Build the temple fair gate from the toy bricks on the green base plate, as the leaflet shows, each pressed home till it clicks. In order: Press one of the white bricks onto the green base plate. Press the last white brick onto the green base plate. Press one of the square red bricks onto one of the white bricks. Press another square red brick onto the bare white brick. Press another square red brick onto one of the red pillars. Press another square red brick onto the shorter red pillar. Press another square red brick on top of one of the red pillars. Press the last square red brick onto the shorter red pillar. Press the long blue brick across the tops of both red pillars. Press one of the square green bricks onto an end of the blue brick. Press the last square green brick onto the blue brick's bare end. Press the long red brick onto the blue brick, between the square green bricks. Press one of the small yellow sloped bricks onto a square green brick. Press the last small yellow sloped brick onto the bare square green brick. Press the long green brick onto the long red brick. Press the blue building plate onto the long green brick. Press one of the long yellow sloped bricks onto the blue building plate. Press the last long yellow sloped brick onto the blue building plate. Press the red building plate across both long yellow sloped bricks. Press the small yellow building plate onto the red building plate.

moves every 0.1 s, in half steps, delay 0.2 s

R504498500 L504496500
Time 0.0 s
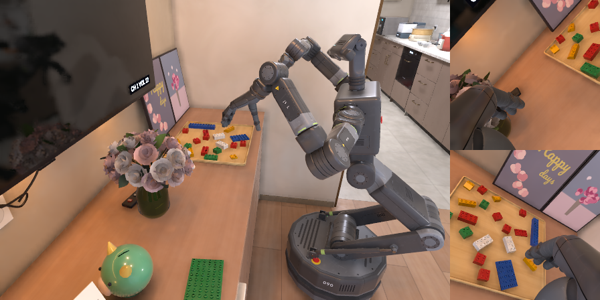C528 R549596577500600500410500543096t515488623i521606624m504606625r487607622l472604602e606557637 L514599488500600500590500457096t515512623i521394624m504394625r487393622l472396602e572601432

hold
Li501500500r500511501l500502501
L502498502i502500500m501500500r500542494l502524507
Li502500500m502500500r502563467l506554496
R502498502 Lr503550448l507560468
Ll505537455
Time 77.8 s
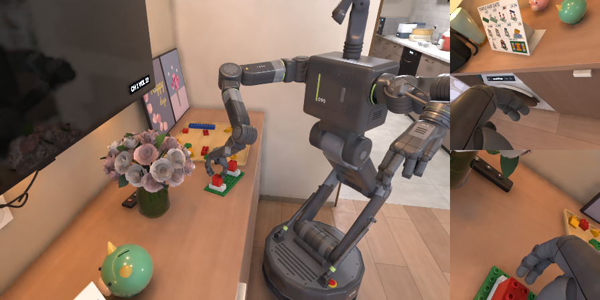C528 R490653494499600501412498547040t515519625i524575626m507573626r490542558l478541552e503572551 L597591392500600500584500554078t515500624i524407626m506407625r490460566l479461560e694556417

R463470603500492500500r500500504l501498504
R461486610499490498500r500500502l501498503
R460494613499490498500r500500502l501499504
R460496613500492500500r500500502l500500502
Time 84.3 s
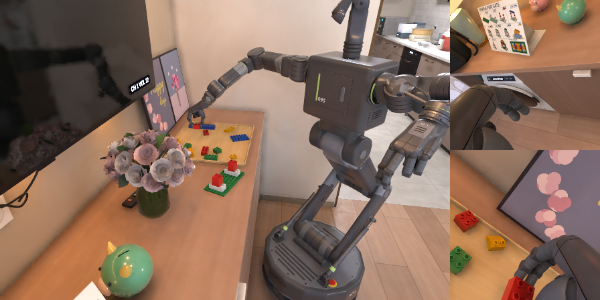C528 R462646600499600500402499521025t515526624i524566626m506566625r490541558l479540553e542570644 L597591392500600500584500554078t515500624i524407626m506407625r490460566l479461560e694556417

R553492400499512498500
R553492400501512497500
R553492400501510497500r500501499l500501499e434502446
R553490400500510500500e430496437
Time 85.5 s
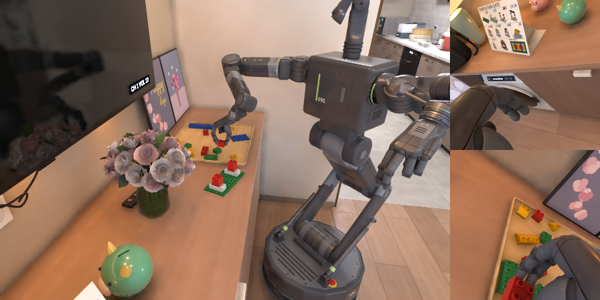C528 R495642540499600500410499543025t515526624i524566626m506566625r490542556l478542551e507572606 L597591392500600500584500554078t515500624i524407626m506407625r490460566l479461560e694556417

R538524430500508500500e482500396
R525532454e492504425
R512524479e497502461
R503508495e500500487
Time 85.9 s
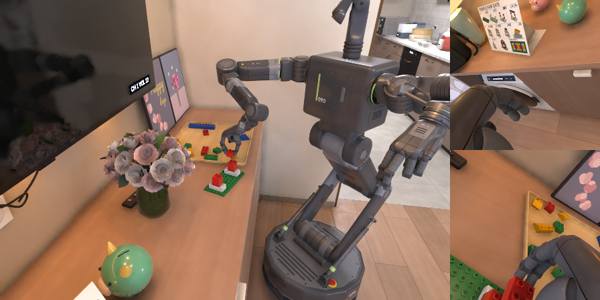C528 R505646523499600500412499548025t515526624i524566626m506566625r490542556l478542551e501573581 L597591392500600500584500554078t515500624i524407626m506407625r490460566l479461560e694556417

hold
hold
hold
hold
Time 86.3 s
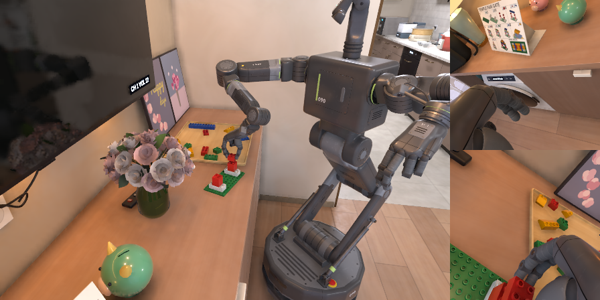C528 R506648521499600500412499548025t515526624i524566626m506566625r490542556l478542551e501574576 L597591392500600500584500554078t515500624i524407626m506407625r490460566l479461560e694556417

hold
R497500505
R498500507
hold
hold
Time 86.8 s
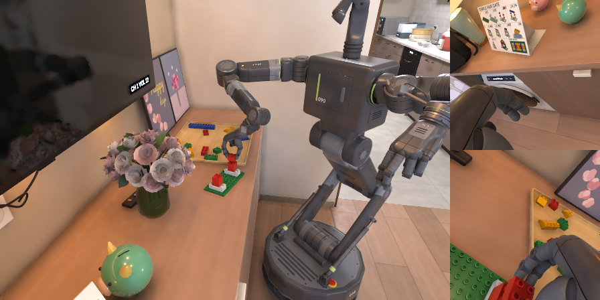C528 R506648521500600500412499548025t515526624i524566626m506566625r490542556l478542551e501574576 L597591392500600500584500554078t515500624i524407626m506407625r490460566l479461560e694556417

hold
R500506500498504501500
R500512500496506501500
R500512500
R500508500
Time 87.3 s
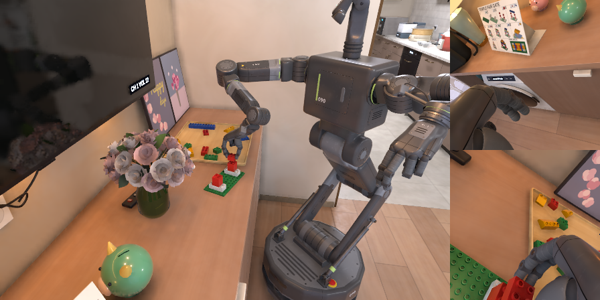C528 R506649521499600500413500549025t515526624i524566626m506566625r490542556l478542551e501574577 L597591392500600500584500554078t515500624i524407626m506407625r490460566l479461560e694556417

R501504502
R501502504
hold
R502502499
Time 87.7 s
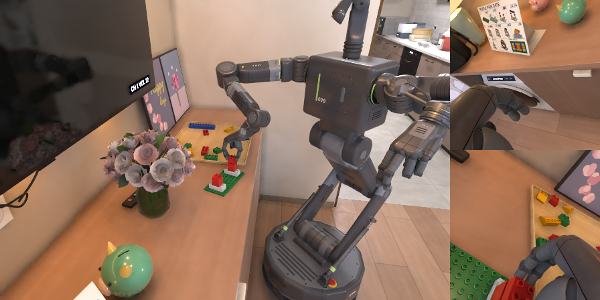C528 R506651521499600499414500550025t515526624i524566626m506566625r490542556l478542551e501575576 L597591392500600500584500554078t515500624i524407626m506407625r490460566l479461560e694556417

R499502496
R495502497
R494502502
hold
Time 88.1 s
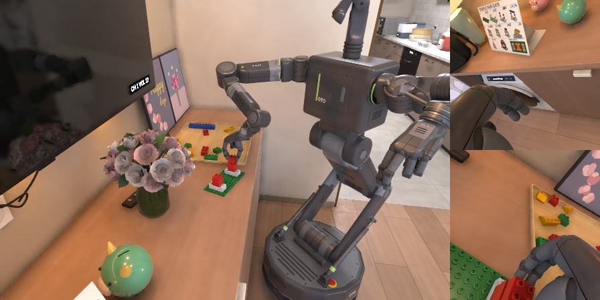C528 R506651521499600499414500550025t515526624i524566626m506566625r490542556l478542551e501576576 L597591392500600500584500554078t515500624i524407626m506407625r490460566l479461560e694556417

R499502504
R499506504
R499514503t505535486i497481493r500501500
R501522502
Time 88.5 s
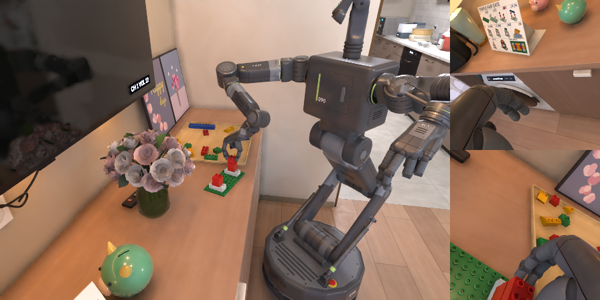C528 R506651521499600499414500550025t515526624i524566626m506566625r490542556l478542551e501576576 L597591392500600500584500554078t515500624i524407626m506407625r490460566l479461560e694556417

R501522504
hold
Rt504535486i497482494
hold
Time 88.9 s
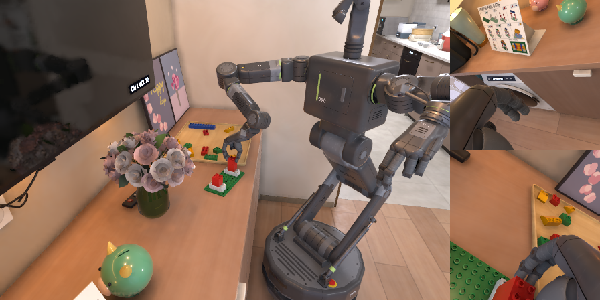C528 R506652521498600498414499550025t515526624i524566625m506566625r490543556l478542551e501576576 L597591392499600500584500554078t515500624i524407626m506407625r490460566l479461560e694556417

hold
R501508502t502519495i499491498m500491497
R501502502t501500500i501500500m500499500
R501502502t500499500i500501500m500501500
R500502500t500499500i500501500m500501500
R500498500t500499500i500502500m500502500
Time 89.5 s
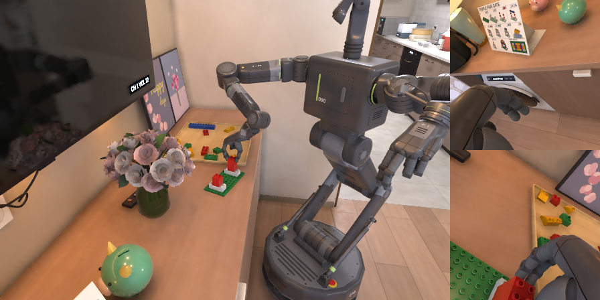C528 R506652521499600498414500550027t515525624i523567626m506567625r490543556l478542551e501576576 L597591392500600500584500554078t515500624i524407626m506407625r490460566l479461560e694556417

R499492503t500498500i500502500m500502500
R494470506t500492500i500508500m500508500r500498503l501498502
R483452512t500493500i500508500m500508500r500497504l500499503
R460444530t500496500r500498506l501498506
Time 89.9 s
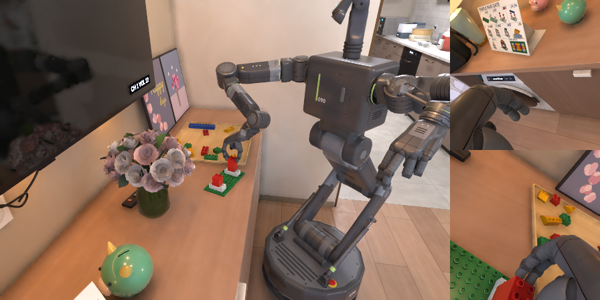C528 R506651521499600499414500550032t515522624i524569626m506569625r490543556l478542551e501576576 L597591392500600500584500554078t515500624i524407626m506407625r490460566l479461560e694556417

R434452549t500502500i500499500m500499500l500500504
R416468564i500498500m500498500l500500502
R409486568r500500502l500500502
R406498572502498499500r500500502
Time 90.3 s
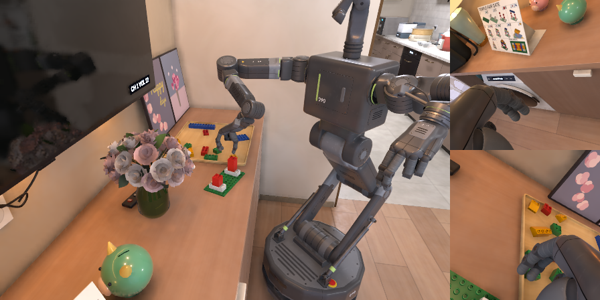C528 R498642526499600499414500550044t515517624i524576626m506576625r490540562l478540556e501569586 L597591392500600500584500554078t515500624i524407626m506407625r490460566l479461560e694556417

R409502568r500500502
R407508569r500500502l500500501
R407512569e522494554
R407514569501498502500
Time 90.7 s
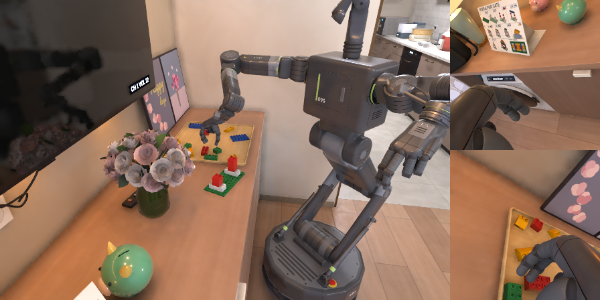C528 R480640540500600499413500550041t515519624i524575626m506575625r490540564l478540558e506567602 L597591392500600500584500554078t515500624i524407626m506407625r490460566l479461560e694556417

R408512567l501499501
R407514569500498500500
R407514569
R407514569
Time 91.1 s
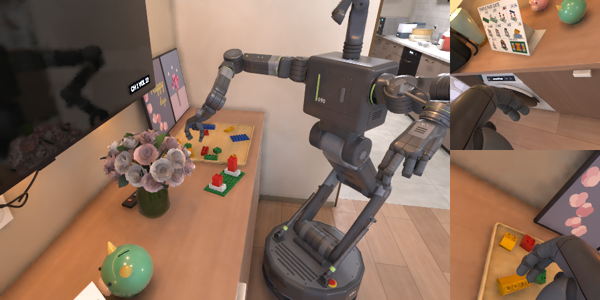C528 R461643554500600500413500549041t515519624i524575626m506575625r490540566l478540559e510567611 L597591392500600500584500554078t515500624i524407626m506407625r490460566l479461560e694556417

R408516567
R412524565501498502500
R418532559
R438542542
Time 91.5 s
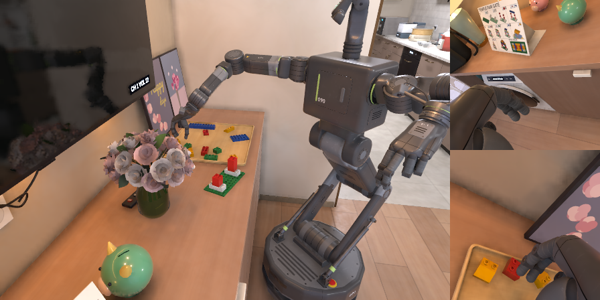C528 R442646568500600500412500548041t515519624i524575626m506575625r490540566l479539560e511569614 L597591392500600500584500554078t515500624i524407626m506407625r490460566l479461560e694556417

R461546523e487516473
R484532508
R496512501
hold
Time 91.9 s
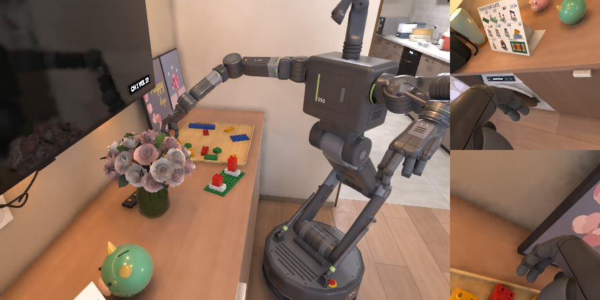C528 R429654578500600500412500547041t515519624i524575626m506575625r490540566l479539560e509572610 L596591392500600500584500554078t515500624i524407626m506407625r490460566l479461560e694556417

R501498497500500500500
hold
hold
R502512499
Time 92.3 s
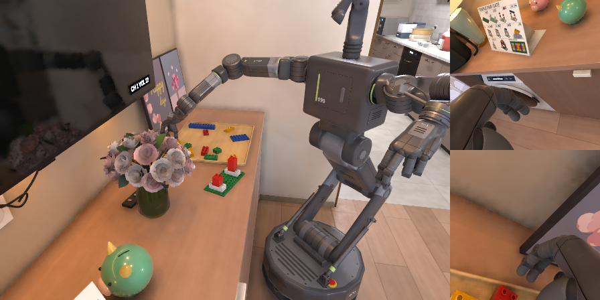C528 R429656578500600500412500547041t515519624i524575626m506575625r490540566l479539560e508573609 L597591392500600500584500554078t515500624i524407626m506407625r490460566l479461560e694556417

R504524501
R504532501
R503532501
R501526502
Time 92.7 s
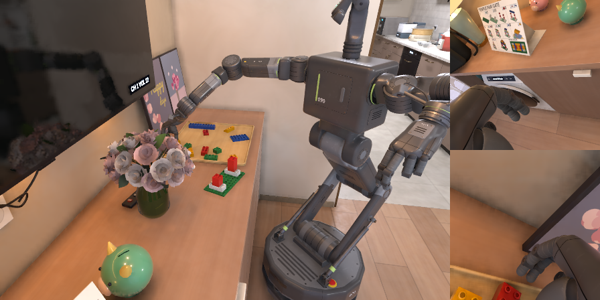C528 R429659578500600500412500547041t515519624i524575626m506575625r490540566l479539560e508574608 L597591392500600500584500554078t515500624i524407626m506407625r490460566l479461560e694556417

R502520499
R507510496
R515504493
R516500492
